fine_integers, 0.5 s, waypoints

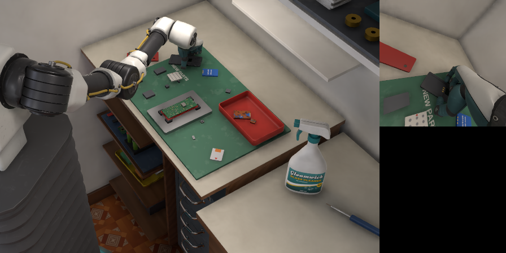R 681 -248 901, 0 0 -100, 99 17 0, 27, tips 16 19 108, 16 76 108, 6 45 62, -10 43 56, -22 42 51. Base. Camera -716 -800 2172, 64 25 -73, 35 -94 -1
68135,-24792,90131,-20195,-24017,32,2672,1645,1863,10752,1615,7573,10762,641,4497,6245,-1007,4322,5611,-2213,4181,5097,0,0,0

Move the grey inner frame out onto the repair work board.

68247,-24693,89716,-20325,-23958,-78,1189,1754,3548,10235,1867,5964,10155,639,4498,6232,-1017,4339,5597,-2179,4182,5087,-12,-11,-1
